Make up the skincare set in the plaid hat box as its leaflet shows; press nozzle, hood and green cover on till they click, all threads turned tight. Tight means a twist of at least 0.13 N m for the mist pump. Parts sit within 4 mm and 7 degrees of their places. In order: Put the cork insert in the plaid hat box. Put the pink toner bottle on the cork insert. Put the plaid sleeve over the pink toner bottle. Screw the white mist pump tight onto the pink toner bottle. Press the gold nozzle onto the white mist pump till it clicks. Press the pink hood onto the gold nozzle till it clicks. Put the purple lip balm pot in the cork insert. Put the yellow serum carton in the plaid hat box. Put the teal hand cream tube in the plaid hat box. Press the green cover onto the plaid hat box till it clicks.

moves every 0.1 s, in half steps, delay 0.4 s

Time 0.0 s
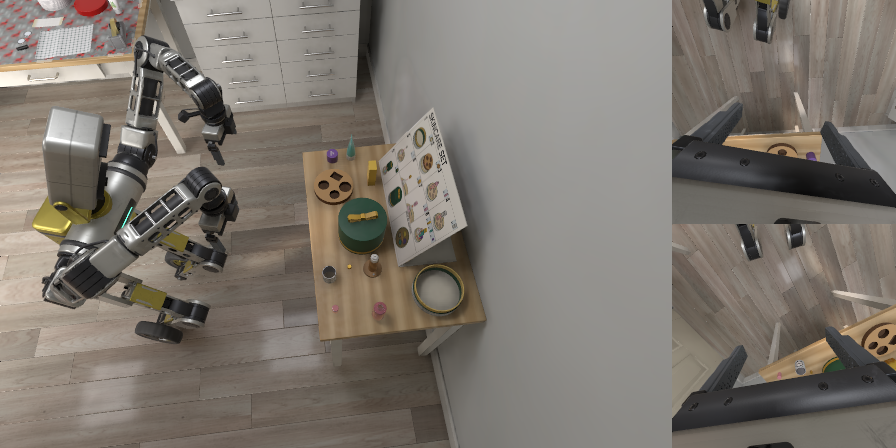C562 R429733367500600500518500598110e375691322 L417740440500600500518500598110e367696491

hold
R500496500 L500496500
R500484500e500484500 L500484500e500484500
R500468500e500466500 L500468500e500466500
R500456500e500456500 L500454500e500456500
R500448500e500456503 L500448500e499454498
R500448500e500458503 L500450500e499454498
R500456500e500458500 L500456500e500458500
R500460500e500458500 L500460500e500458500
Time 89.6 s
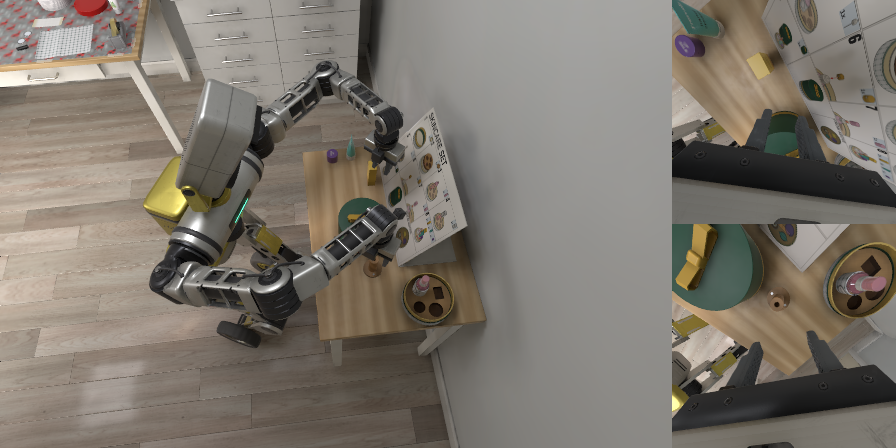C562 R522754364499600500589500455062e470688315 L527755438500600500583500445034e483715493

B447496571
L502500499 B451497566
B457498558
B465498548
B474499536
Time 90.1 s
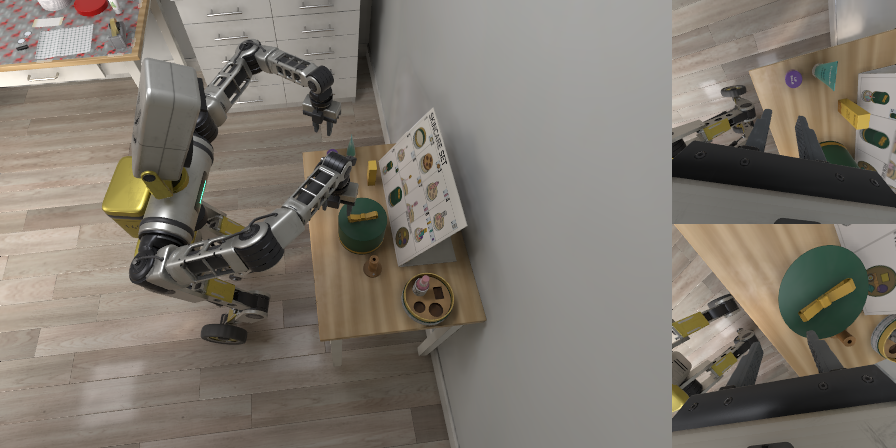C562 R495754400500600500598500481062e458688340 L479754474500600499595500469034e421715514

R503500497 L503502497 B484499522
B494500510
R503502497 L506502498 B506500510
L504500499 B518501522
L501502502 B529501539
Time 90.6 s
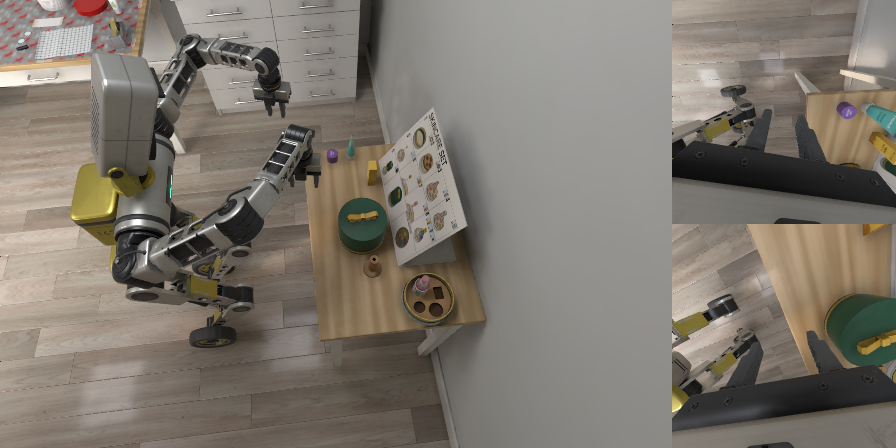C562 R474754418500600500600500497062e448688352 L447754488501600499599499485034e383715518

R501502504500500500500 L498502504 B539502553
R500500503 B546503563
B550503568
B551503570
B549503567
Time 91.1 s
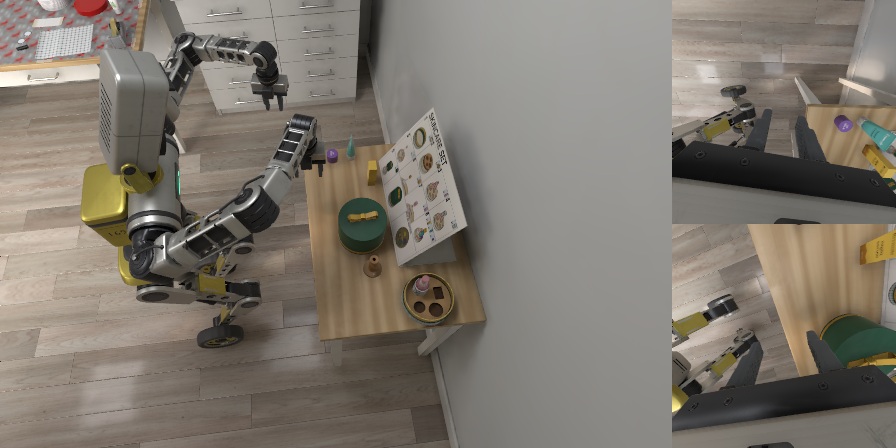C562 R481754432500600500600500508062e462688363 L447755498500600500600500496034e380715522

B544503560
B535502549
B525501535
B513500519
R500500497 L500498497
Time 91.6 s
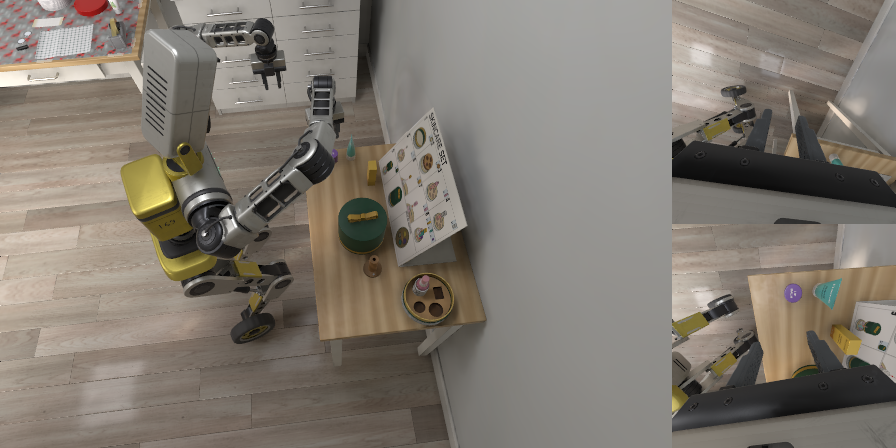C562 R493754468500600500595500533062e491688397 L443755524500600500598500521034e372715530

hold
L502498499
hold
hold
hold
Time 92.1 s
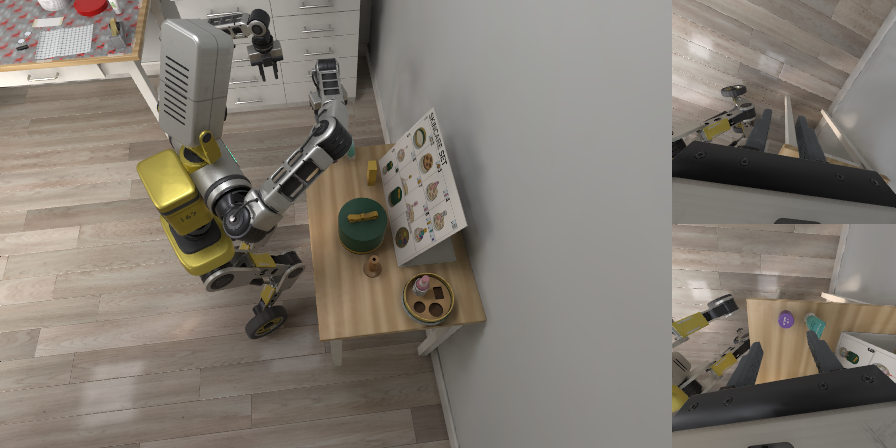C562 R494754477500600500592500539062e497688406 L440755530500600500596500527034e370715532

R503530497492500496500
R506562495484502493500
R506582495481502493500
R506584495484500493500
R505582493488500495500
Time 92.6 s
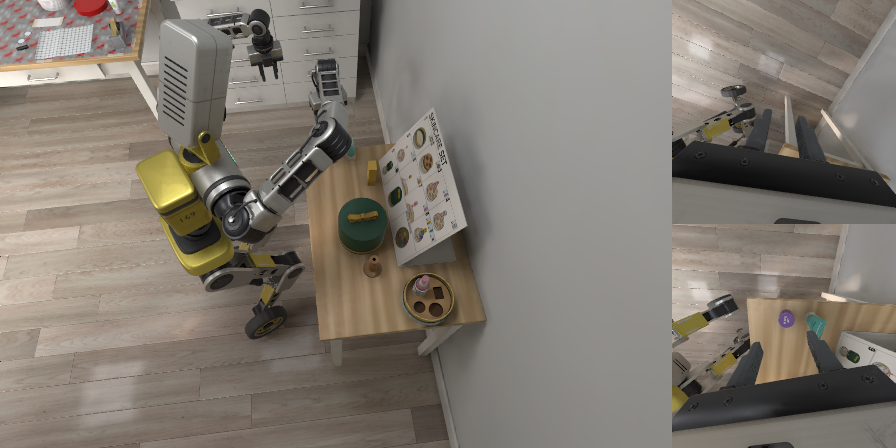C562 R494757477501600498592500539062e497689407 L440754530500600500596500527034e370715532

R505574493
R503558495497500497500
R502540496
R499522498
R500508500
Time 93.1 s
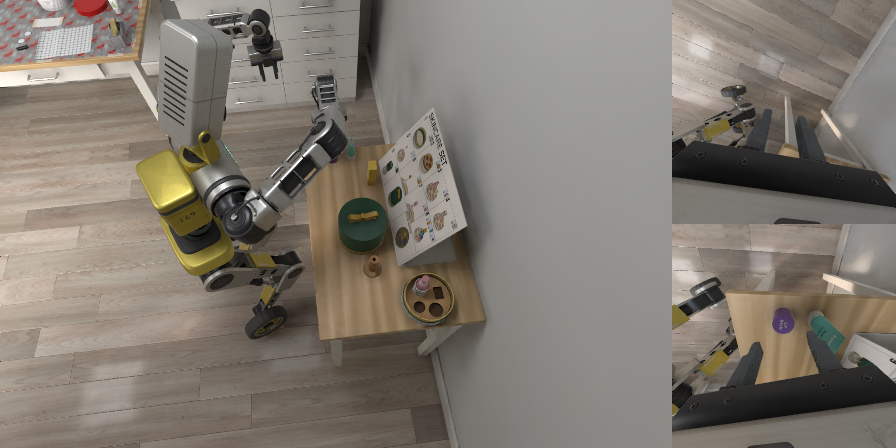C562 R496778476506599485593500538062e495701416 L440755530500600500596500527034e370715532

hold
hold
hold
R500520497498502501500
R499540496
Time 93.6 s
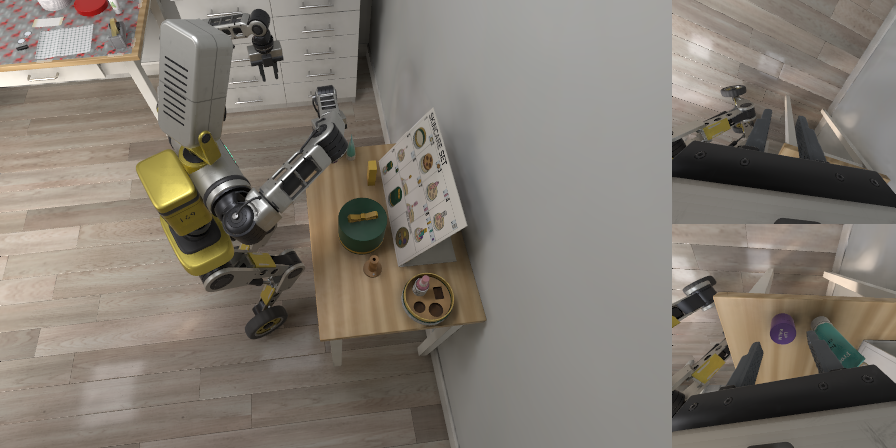C562 R496784475507598484592500538062e495704417 L440755530500600500596500527034e370715532

R501544494
R502536493
R502522496
R500508500501500502500
R500500500
hold
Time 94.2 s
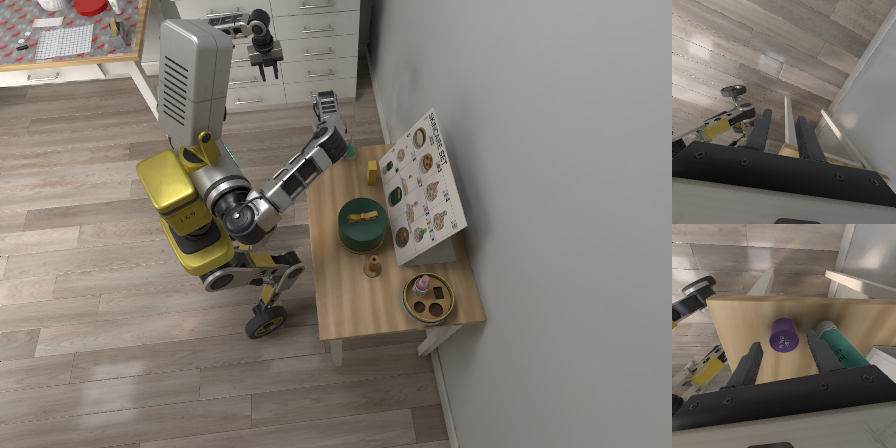C562 R496791474506598483593500537062e496709417 L440755530500600500596500527034e370715532

R500500500500500500472
hold
hold
hold
R500494500
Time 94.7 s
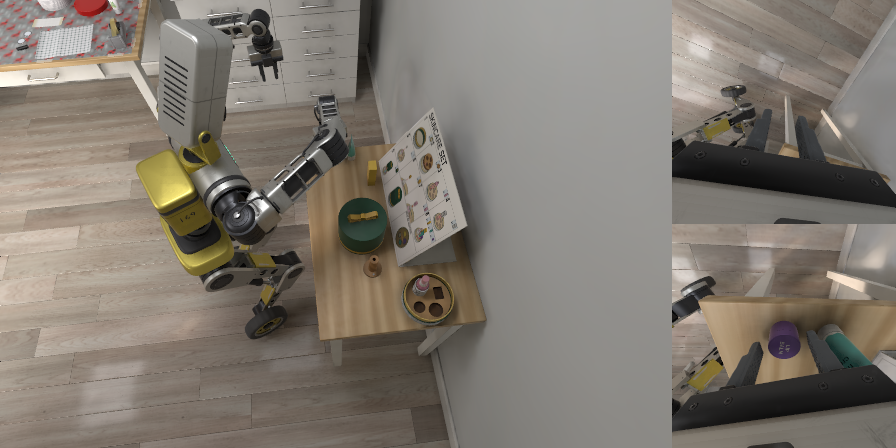C562 R496793474506599484593501537062e496710417 L440755530500600500596500527034e370715532

R500466500500500500492e496472498
R503432497e500452487
R504408489
R508400478
R515404462
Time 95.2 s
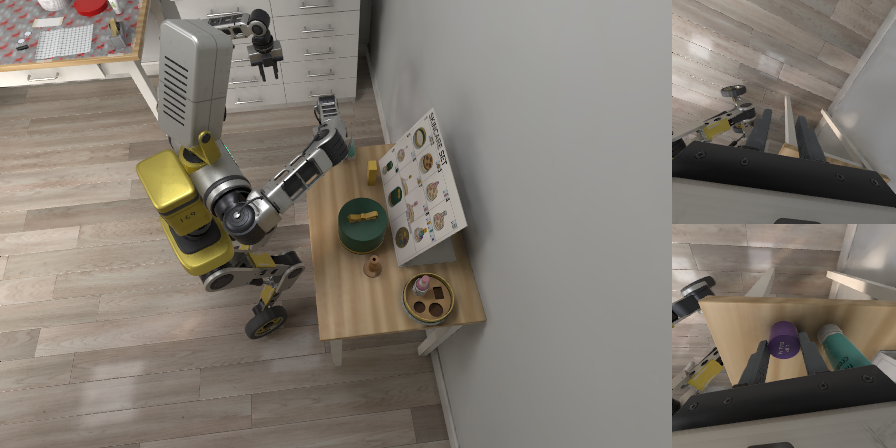C562 R496793474506599484593501537041e496709417 L440755530500600500596500527034e370715532

R522412448
R532430432
R541450419
R548470411e526468413
R552484407499498498500
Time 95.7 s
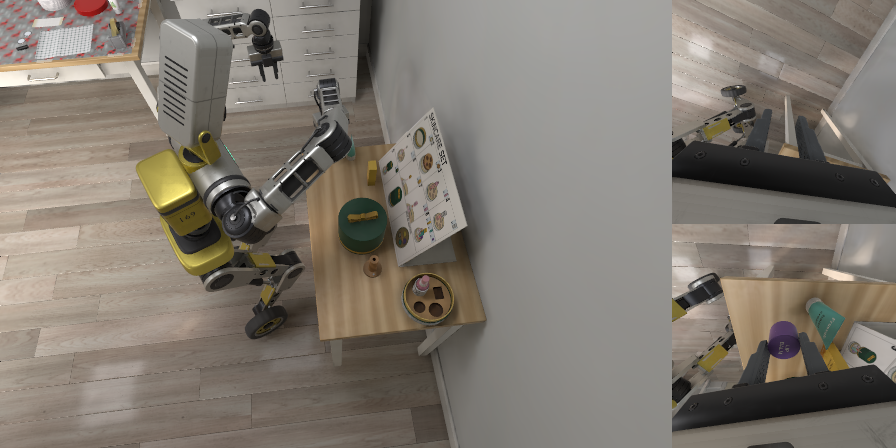C562 R498770469506599484593500537041e498694409 L440755530500600500596500527034e370715532

R552492407
R554494406498498501500
R554494406498498501500
R552494407e508500410
R552494407500498500500e508512410
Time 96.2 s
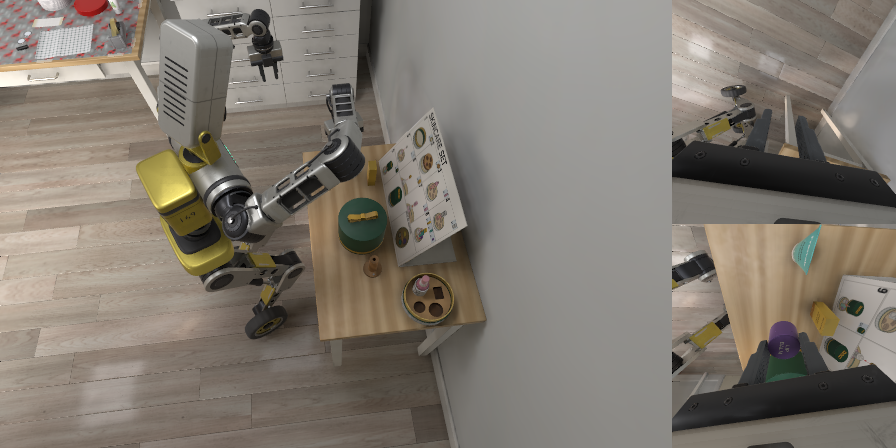C562 R510758445507599484592500538041e506684382 L440755530500600500596500527034e370715532

R552492407e508528407
R554494406497498500500e501528411
R554494406497498500500e496532417
R552492407e493538420
R552492407500498500500e487532425
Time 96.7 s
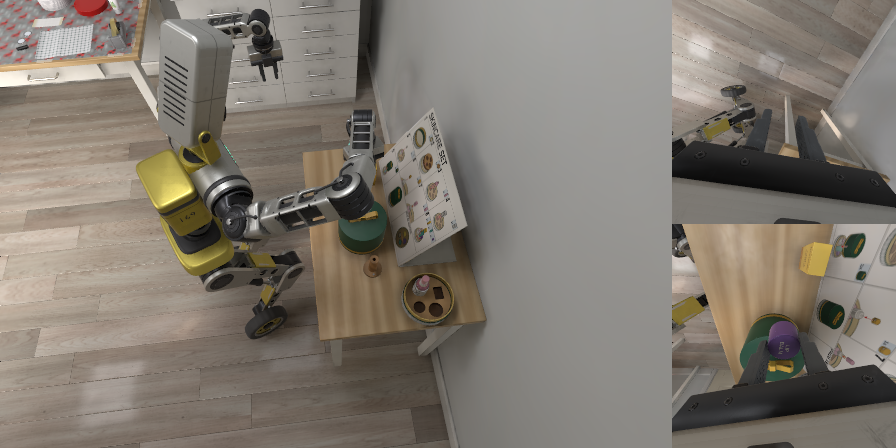C562 R523756422506599485592500540041e509685361 L440754530500600500596500527034e370715532

R552494407
R554494408499498498500
R555494407
R554492406
R552492407500498500500
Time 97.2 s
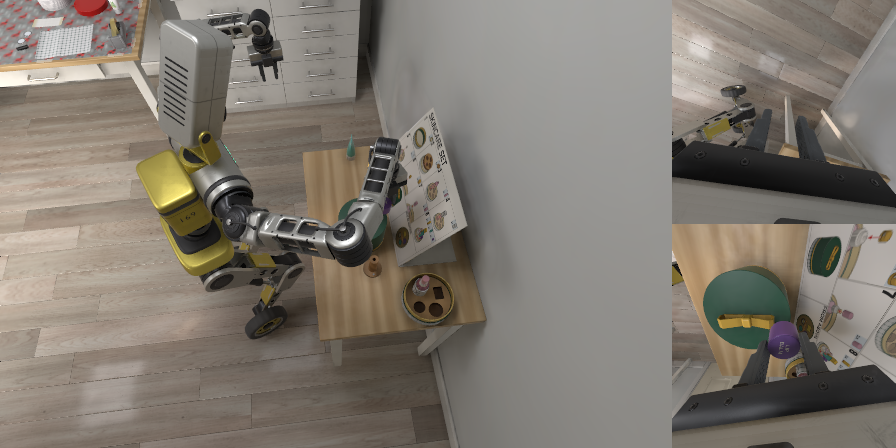C562 R538754396506599484591501541041e508694338 L440755530500600500596500527034e370716532

R552492407
R554492408499498498500
R552494407499498498500
R552494407
R552496407500498500500
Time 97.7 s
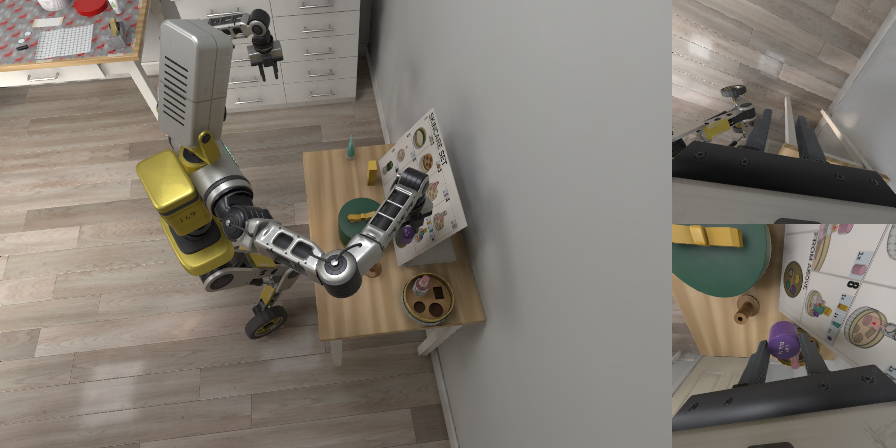C562 R554752368506599485590501543041e502703322 L440755530500600500596500527034e370715532

R552508410
R550526417499498498500
R537548438
R524566460
R513578478
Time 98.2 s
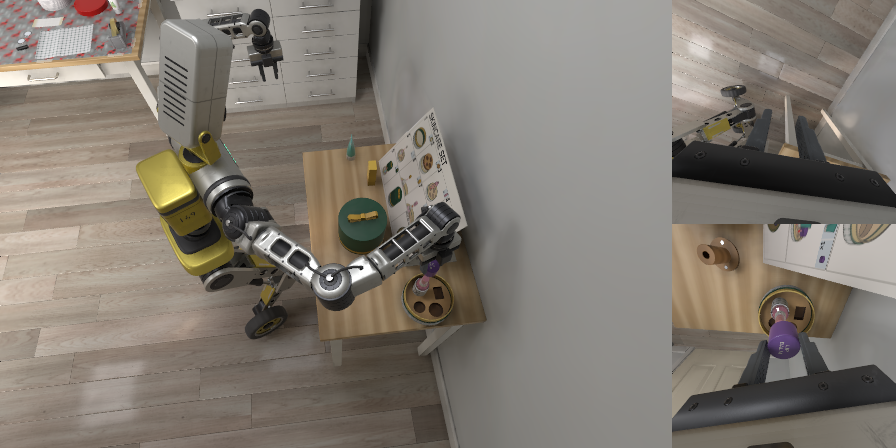C562 R568751343507599485590501544041e500706319 L440755530500600500596500527034e370715532

R505582491
R503584495
R502580496
R503564497
R502544499e504520502
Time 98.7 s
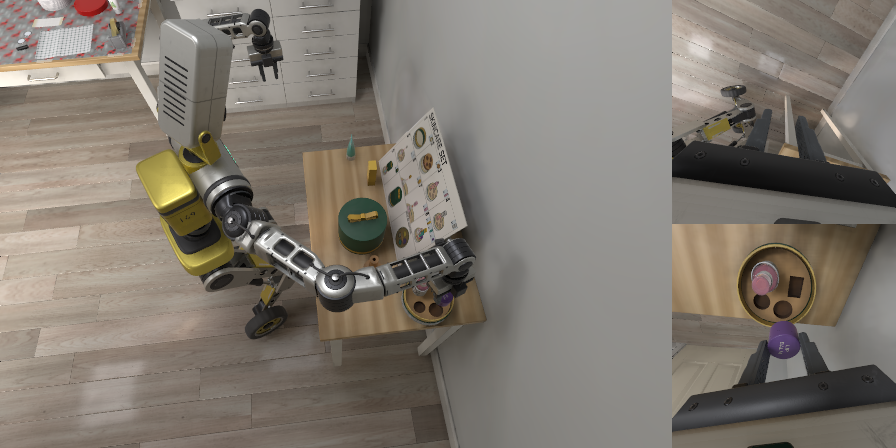C562 R575767330507599484589501545041e502711319 L440755530500600500596500527034e370715532

R500522500
R499508498
hold
R500500500
hold
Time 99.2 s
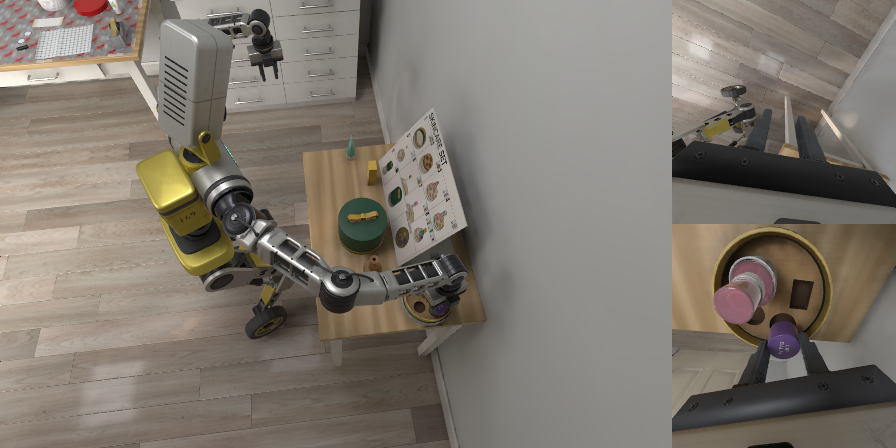C562 R575784329507599484589501545041e503716320 L440754530500600500596500527034e370715532

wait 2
R500504503500498500500
R499510506
R498510504
R498508501
R500510500
R500514500
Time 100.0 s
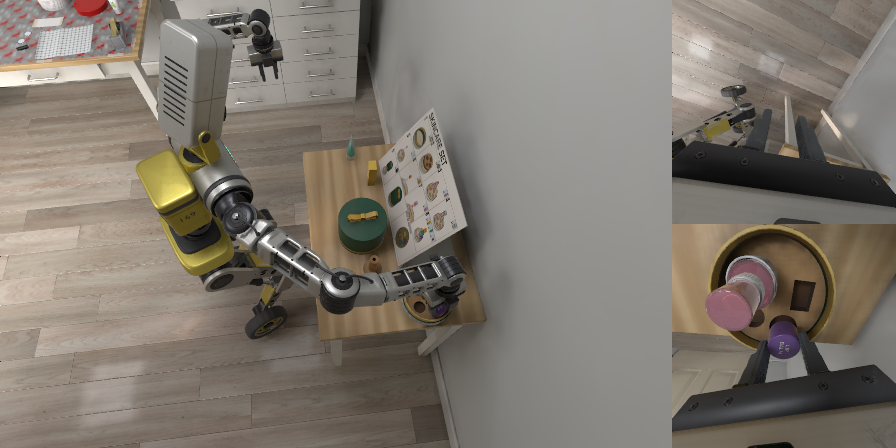C562 R575785329508599485589500546041e503716320 L440755530500600500596500527034e370715532

R500522500
R500526500
R500518500
hold
hold
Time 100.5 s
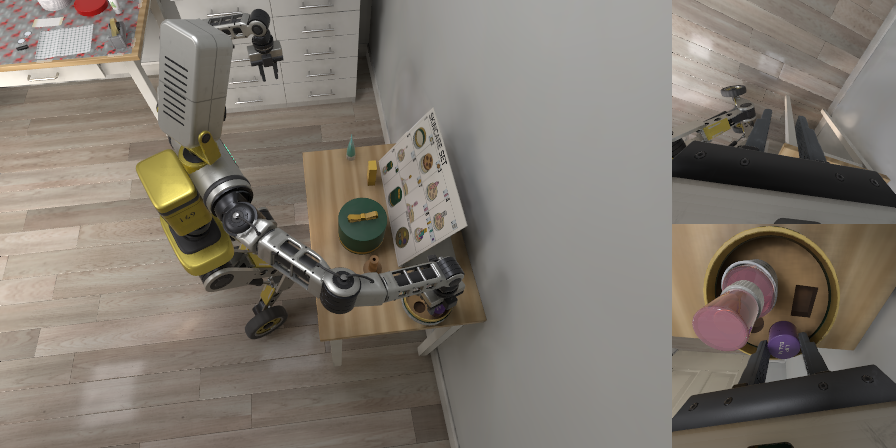C562 R575789330507599485589500546041e503717321 L440755530500600500596500527034e370715532

R502500499500500500517
hold
hold
hold
R497482503
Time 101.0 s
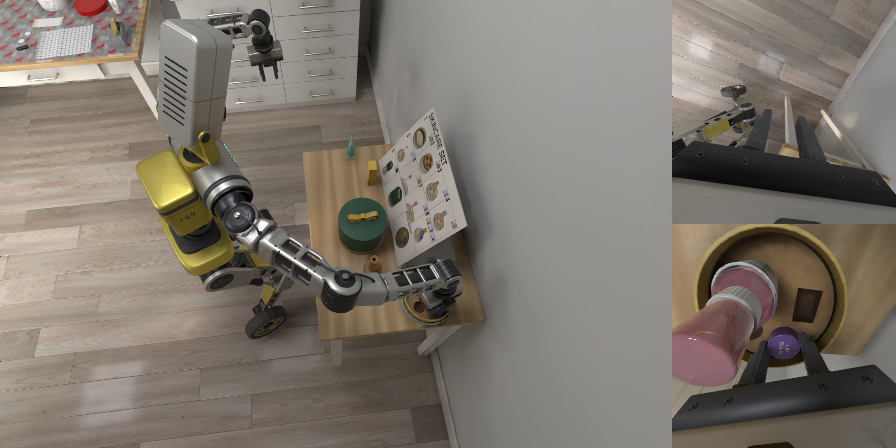C562 R575792330507599485589500546041e504718322 L440755530500600500596500527034e370715532

R495450507
R493422514
R493406519
R489400527500506500500
R482404538501512502500
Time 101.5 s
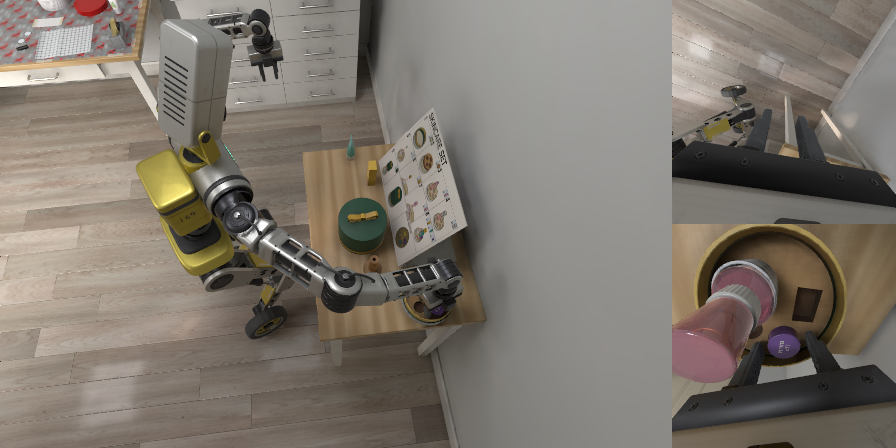C562 R575789330507599485589500546058e503717320 L440755530500600500596500527034e370715532

R477416553501520502500
R472430570501530502500
R468446584503538503500e513470525
R464464595504544502500
R463478599504548502500
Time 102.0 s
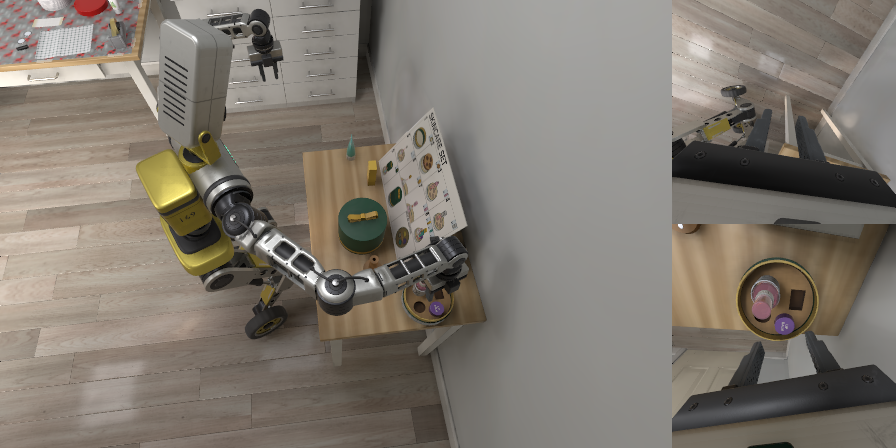C562 R572764338507599485592500540058e501711319 L440755530500600500596500527034e370715532

R461488600504550502500
R462490602504552499500
R462490602504552499500
R461494600506552501500e517480543
R462500602504550499500e514478545
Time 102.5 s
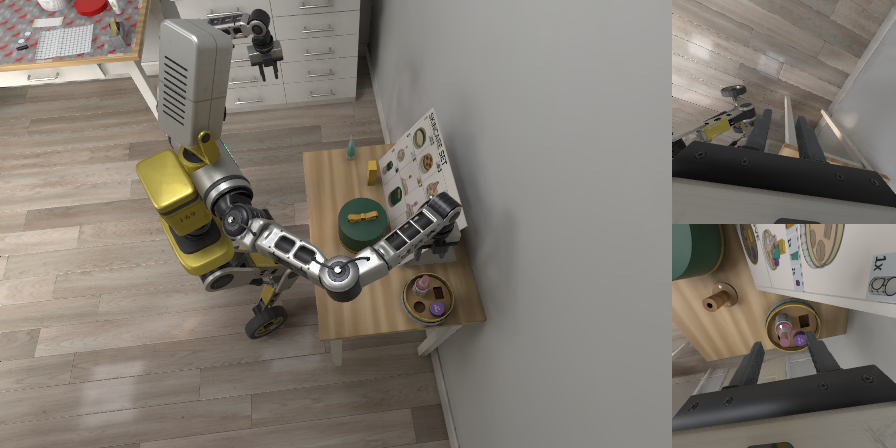C562 R562753362500599486600500503058e506705327 L440755530500600500596500527034e370715532

R464504600506550498500
R464510600506552498500
R464518600503552497500
R464524600503550497500
R465528599505548496500
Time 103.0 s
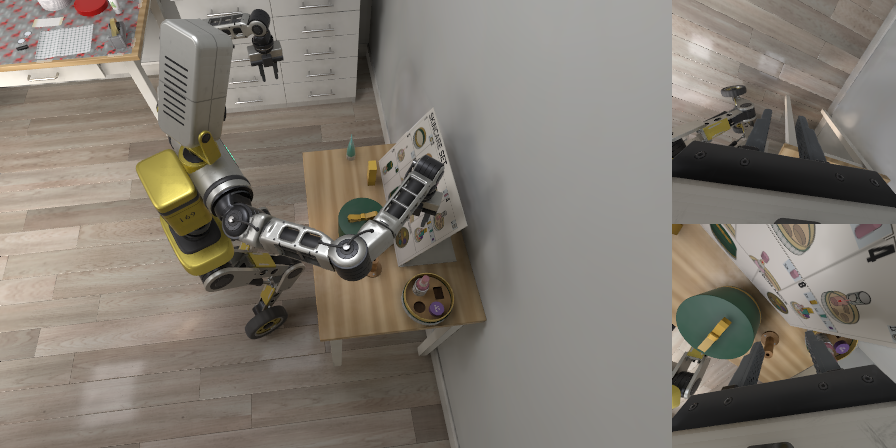C562 R552751389496599491590500457058e510701339 L440755530500600500596500527034e370716532

R466530596505548496500
R466532596503550497500e508494569
R466530596502550496500
R466530596502548496500
R467532595502548496500
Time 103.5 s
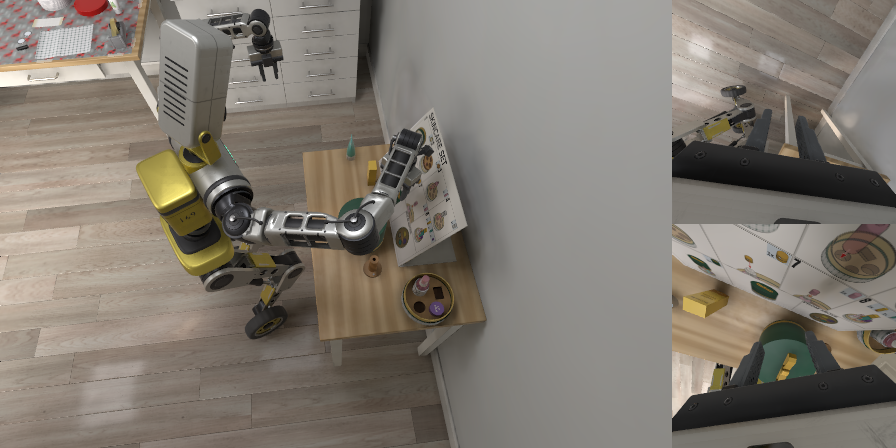C562 R543757416496600496561500421058e515700355 L440754530500600500596500527034e370716532

R471528584502544496500
R477520566502534496500
R485514541502520499500
R494506518502508499500
hold
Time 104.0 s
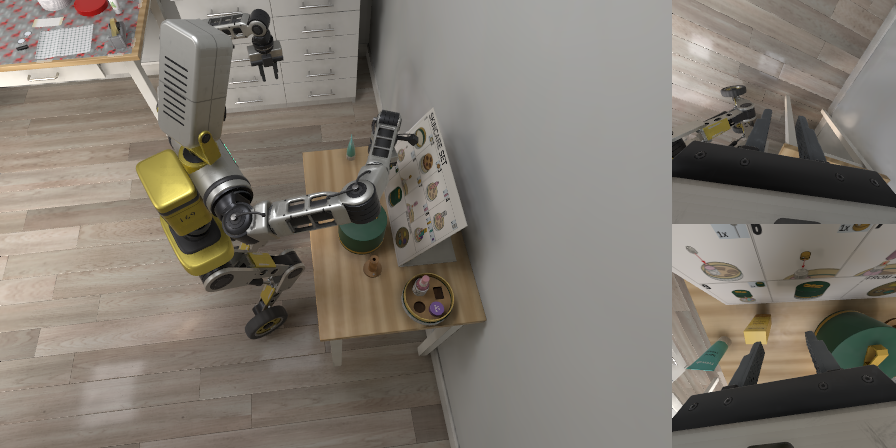C562 R533766442498600499520499402058e515701376 L440755530500600500596500527034e370715532

hold
R502500499500500500500
hold
hold
hold
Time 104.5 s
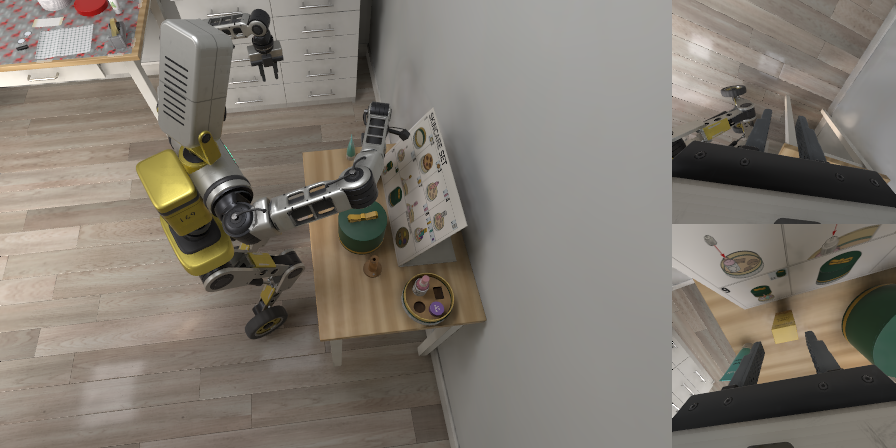C562 R531768450500600500507500400058e514701381 L440755530500600500596500527034e370715532

hold
hold
R499500498
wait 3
R499526498
R499552498500502500500
R499566498
R500558500
